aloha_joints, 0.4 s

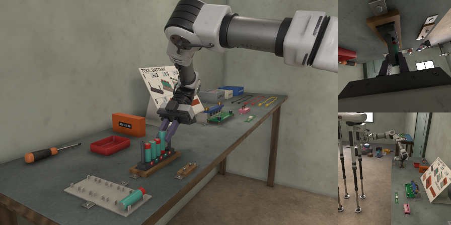R joints -4 104 123 82 86 108 20, 741 -121 75, 0 77 -64, -100 0 0, 20. Torso joints 637. Base. Camera 320 520 323, 52 -83 -22, -85 -53 -1
[-0.063, 1.815, 2.155, 1.436, 1.499, 1.880, 0.341, 0.18, 0.637, 0.000, 0.000, 0.000]

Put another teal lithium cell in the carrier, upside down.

[-0.126, 1.828, 2.117, 1.490, 1.494, 1.815, 0.333, 0.09, 0.637, 0.000, 0.000, 0.000]
